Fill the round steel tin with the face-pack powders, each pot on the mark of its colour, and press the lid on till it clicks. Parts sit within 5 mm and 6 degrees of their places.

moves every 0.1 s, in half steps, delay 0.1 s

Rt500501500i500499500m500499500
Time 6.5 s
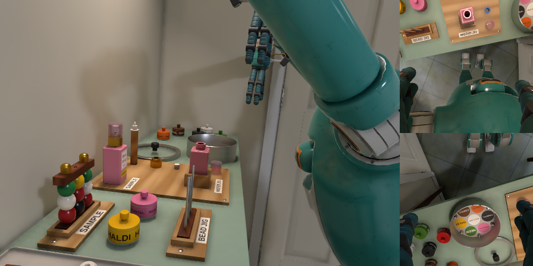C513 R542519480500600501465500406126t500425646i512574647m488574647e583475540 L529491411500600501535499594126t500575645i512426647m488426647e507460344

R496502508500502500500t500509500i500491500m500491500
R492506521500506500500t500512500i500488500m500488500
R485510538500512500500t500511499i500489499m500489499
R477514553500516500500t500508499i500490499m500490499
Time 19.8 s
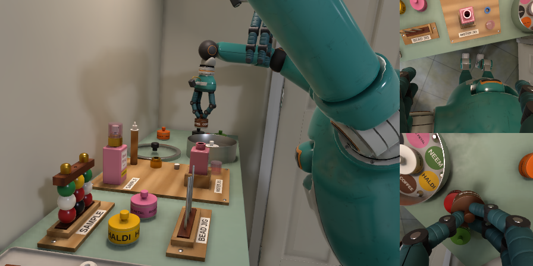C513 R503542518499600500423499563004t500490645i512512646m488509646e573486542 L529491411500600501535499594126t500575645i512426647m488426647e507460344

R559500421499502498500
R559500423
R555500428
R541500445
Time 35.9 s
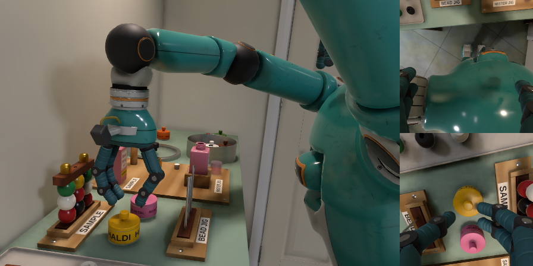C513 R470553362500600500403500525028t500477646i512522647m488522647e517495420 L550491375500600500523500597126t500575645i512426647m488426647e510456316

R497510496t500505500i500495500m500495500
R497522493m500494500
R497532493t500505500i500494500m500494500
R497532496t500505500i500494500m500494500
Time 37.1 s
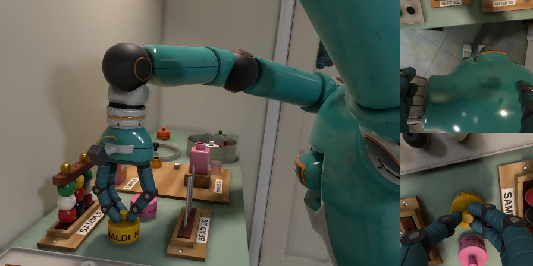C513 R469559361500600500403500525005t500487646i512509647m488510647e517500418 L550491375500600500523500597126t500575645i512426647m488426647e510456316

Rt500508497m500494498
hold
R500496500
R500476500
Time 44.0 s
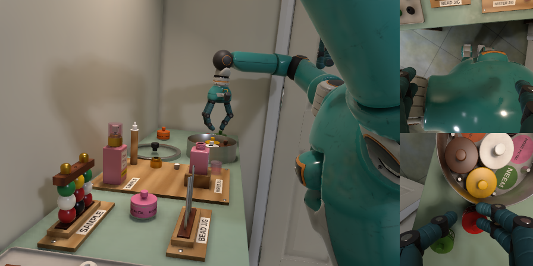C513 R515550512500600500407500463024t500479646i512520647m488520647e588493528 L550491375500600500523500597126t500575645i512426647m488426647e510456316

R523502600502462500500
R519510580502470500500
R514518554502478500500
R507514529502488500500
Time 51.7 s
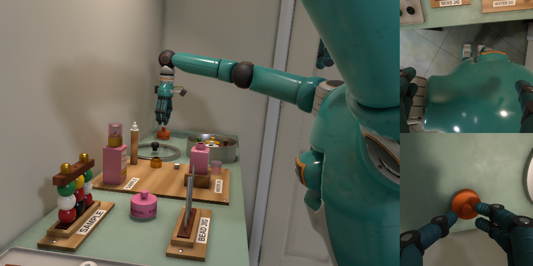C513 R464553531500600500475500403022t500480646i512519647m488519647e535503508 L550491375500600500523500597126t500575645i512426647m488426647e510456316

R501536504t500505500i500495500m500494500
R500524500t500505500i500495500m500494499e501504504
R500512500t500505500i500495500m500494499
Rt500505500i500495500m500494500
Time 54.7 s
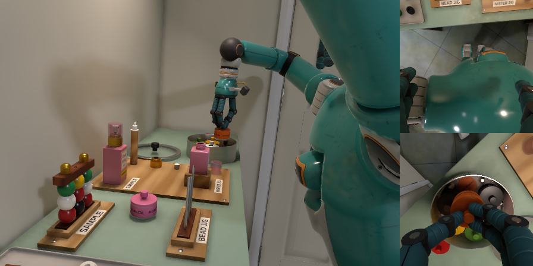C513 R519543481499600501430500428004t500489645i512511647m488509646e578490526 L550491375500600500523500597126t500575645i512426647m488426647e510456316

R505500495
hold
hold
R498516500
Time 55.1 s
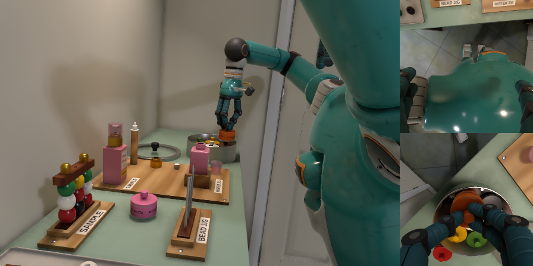C513 R521543478500600500429500430004t500489645i512511647m488509646e578490527 L550491375500600500523500597126t500575645i512426647m488426647e510456316

R498532500
R498542500
R500544500
R500544500
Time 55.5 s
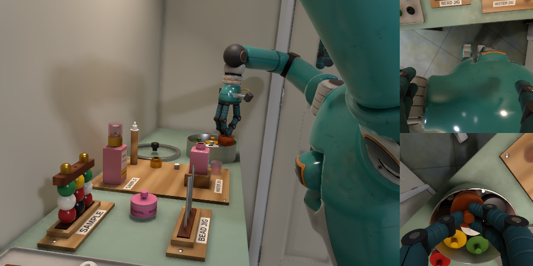C513 R521548478500600499429500430004t500489645i512511647m488509646e578491527 L550491375500600500523500597126t500575645i512426647m488426647e510456316

R500540500
R500532500
R500522500
R500510500
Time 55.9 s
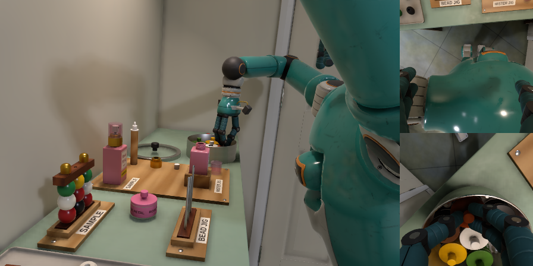C513 R521557478500600499429500430004t500489645i512511647m488509646e577494527 L550491375500600500523500597126t500575645i512426647m488426647e510456316

hold
hold
R500500500502500500500t500504498i500496498m500496498
Rt500501500i500499500m500499500
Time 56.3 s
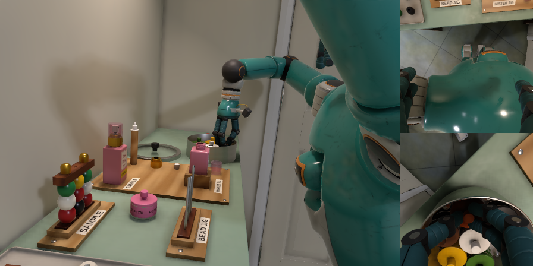C513 R521559478500600500429500430004t500489645i512511647m488509646e577494528 L550491375500600500523500597126t500575645i512426647m488426647e510456316

R500498500t500499500i500501500m500501500
Rt500498500i500502500m500503500
Rt500497500i500504500m500504500
R500500500t500496500i500504500m500504500
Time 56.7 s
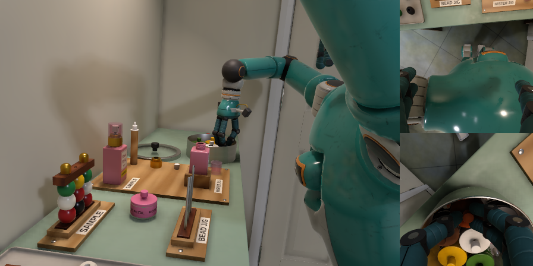C513 R521559478500600500429500430008t500486646i512512647m488511646e577494527 L550491375500600500523500597126t500575645i512426647m488426647e510456316

Rt500494500i500506500m500507500
hold
hold
R500496500
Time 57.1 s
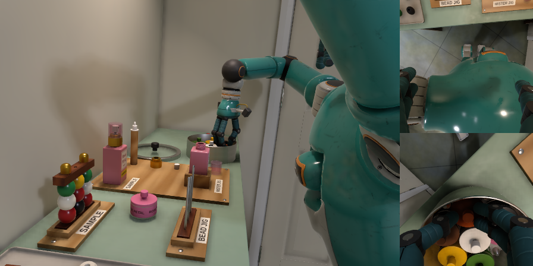C513 R521559478500600500429500430020t500481646i512518647m488518646e577494527 L550491375500600500523500597126t500575645i512426647m488426647e510456316

R500476500
R500450498
R496422491
R490404481
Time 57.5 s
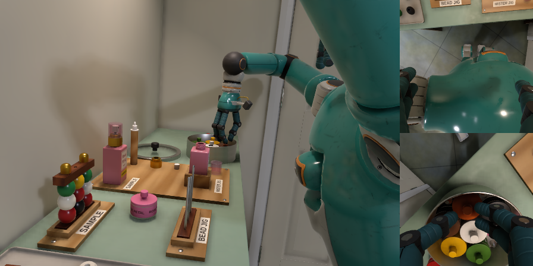C513 R521551478500600500429500430022t500480646i512519647m488519646e577493527 L550491375500600500523500597126t500575645i512426647m488426647e510456316

R481404463e458468481
R471416444
R464434425
R457454412500498500500
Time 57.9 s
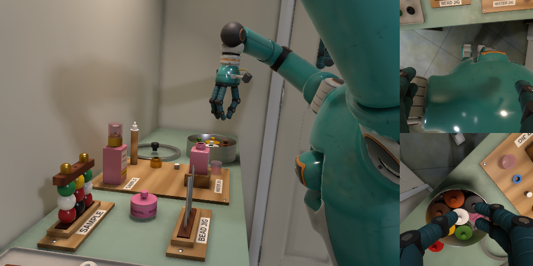C513 R516531468500600500429500430022t500480646i512519647m488519646e568486523 L550491375500600500523500597126t500575645i512426647m488426647e510456316

R454472405
R453486403
R451496401e416480430
R451500401e423482425
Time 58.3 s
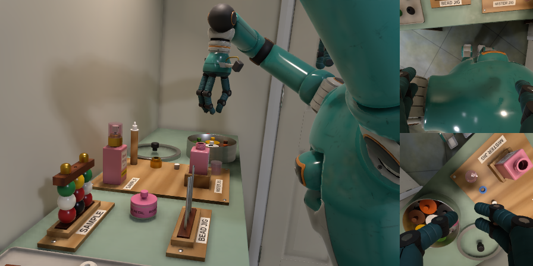C513 R506526448500600501429501429022t500480646i512519647m488519646e547482511 L550491375500600500523500597126t500575645i512426647m488426647e510456316

R451500401e428486418
R451502399e433492415
R451500401498498500500e441494413
R451500401
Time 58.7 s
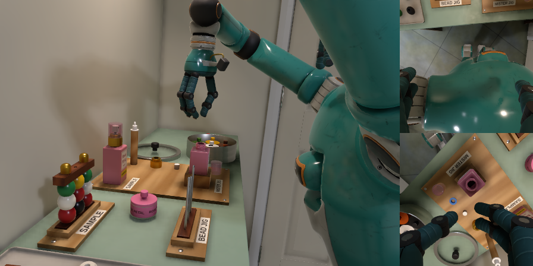C513 R495526426500600501429501429022t500480646i512519647m488519646e531478493 L550491375500600500523500597126t500575645i512426647m488426647e510456316

R451502401
R451506403
R451512403
R454524405e473512399
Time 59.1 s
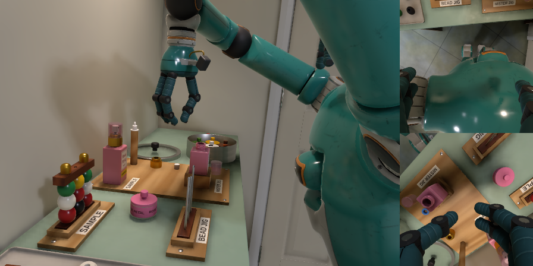C513 R484526404500600501430501429022t500480646i512519647m488519646e520479471 L550491375500600500523500597126t500575645i512426647m488426647e510456316

R457542412e478520406
R461560424e481534418
R471582442e483544444
R479590461
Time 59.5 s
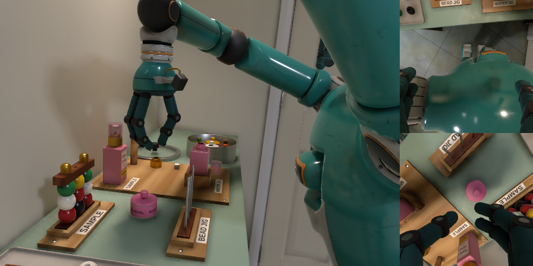C513 R475537386500600501430501429022t500480646i512519647m488519646e515484450 L550491375500600500523500597126t500575645i512426647m488426647e510456316

R490574481
R499556494
R500528500
hold
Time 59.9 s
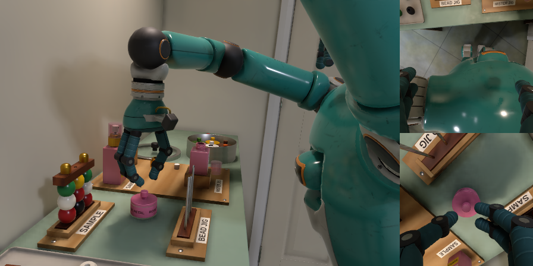C513 R473552382500600501430500429022t500480646i512519647m488519646e512493445 L550491375500600500523500597126t500575645i512426647m488426647e510455316

R500500500
hold
R500502500t500504500i500496500m500496500
R500518502t500505500i500495500m500495500
R503534504t500505500i500495500
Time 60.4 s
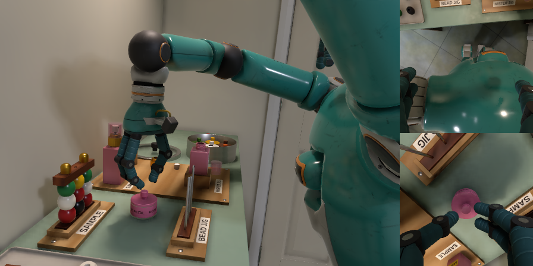C513 R473553382499600500430500429018t500482646i512517647m488517646e512494446 L550491375500600500523500597126t500575645i512426647m488426647e510456316

R503534504t500505500i500495500m500495500
R500524502t500505500i500495500m500495500
R500512500500498498500t500505500i500495500m500495500
Rt500501500i500494500m500495500
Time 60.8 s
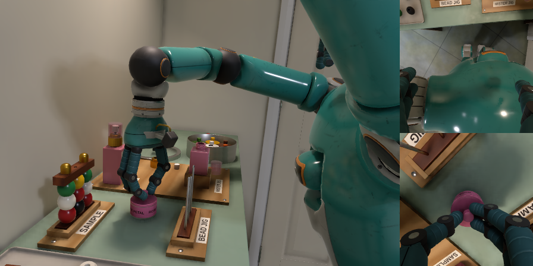C513 R473559383500600500430500429007t500488646i512511647m488512647e511497447 L550491375500600500523500597126t500575645i512426647m488426647e510456316

Rt500502499i500498499m500499499
Rt500506497i500497498m500497498
Rt500508496i500496497m500496497
Rm500496498
Ri500495498m500495498
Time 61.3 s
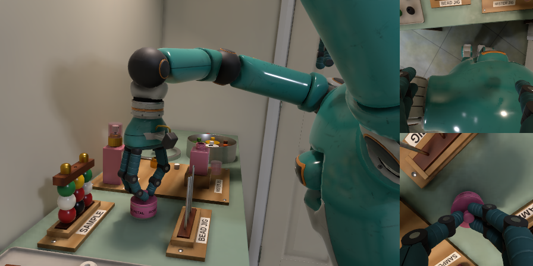C513 R473560382500600500431501428004t500489645i512510646m488511646e511498447 L550491375500600500523500597126t500575645i512426647m488426647e510456316

hold
R500496500
R500476502
R500450502e506468501
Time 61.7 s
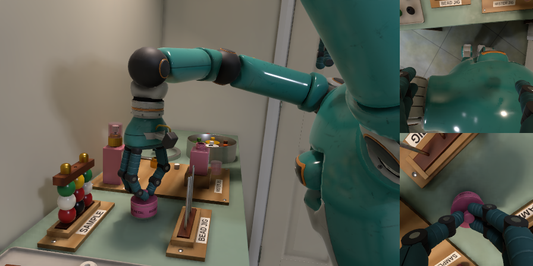C513 R473559382501600500431501428004t500489645i512510646m488511646e511498447 L550491375500600500523500597126t500575645i512426647m488426647e510456316

R501422506498488502500e511454504
R502404512498476502500e514450508
R505400526500470500500
R510404541500468500500
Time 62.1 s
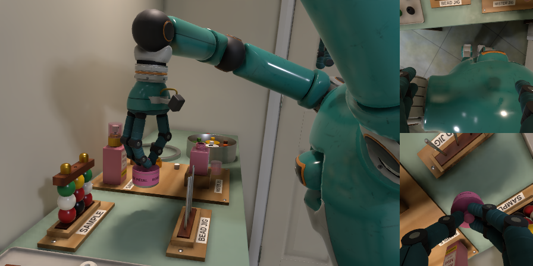C513 R474541384499600499439499420004t500489645i512510646m488511646e513489448 L550491375500600500523500597126t500575645i512426647m488426647e510455316

R513412559500468500500
R518428574500468500500
R522446587500468500500e521474580
R524464597500470500500e525482589
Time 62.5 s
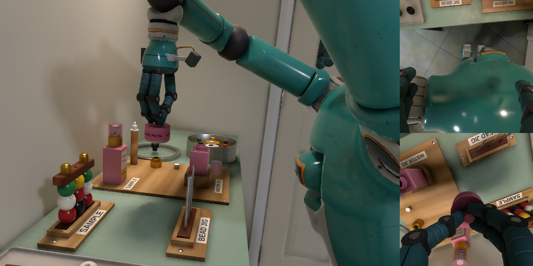C513 R477523398499600499461499408004t500489645i512510646m488511646e516481458 L550491375500600500523500597126t500575645i512426647m488426647e510456316

R525480601502470500500e525496589
R525490603502468500500e527508591
R525496603500468500500e533512591
R526500605500468498500e539514588
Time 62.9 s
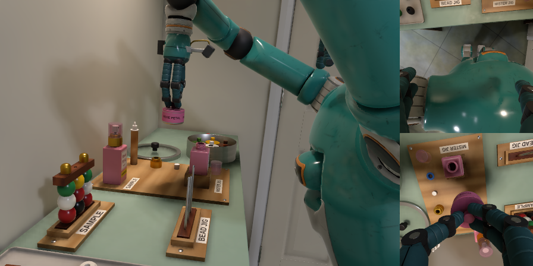C513 R483519421499600499484499401004t500489645i512510646m488511646e522480478 L550491375500600500523500597126t500575645i512426647m488426647e510456316

R526500605502468498500e546514585
R525500603502470500500e549512576
R523500603500470500500e554512573
R523500603500468500500e563502568
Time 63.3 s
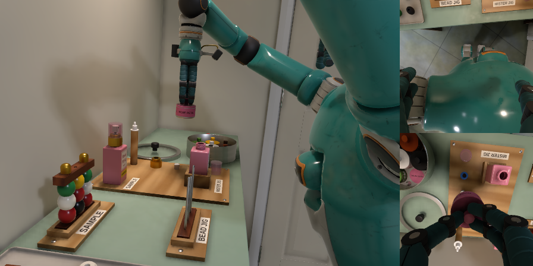C513 R489519444500600500508500400004t500489645i512510646m488511646e532483497 L550491375500600500523500597126t500575645i512426647m488426647e510456316

R525508603502468500500e567504563
R525516601502468500500e566514559
R524532597500468500500e563526555
R520548588500468500500e562528549
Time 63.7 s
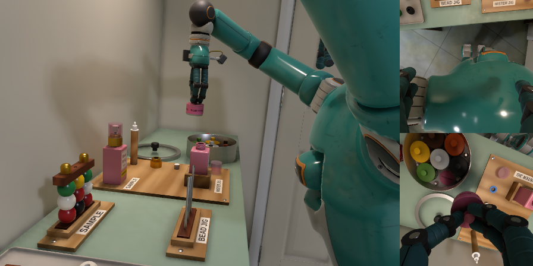C513 R494522467500600499531499405004t500489645i512510646m488511646e547485512 L550491375500600500523500597126t500575645i512426647m488426647e510456316

R515568568502470500500
R511580547502472500500
R507570525500478500500
R502552510500484500500
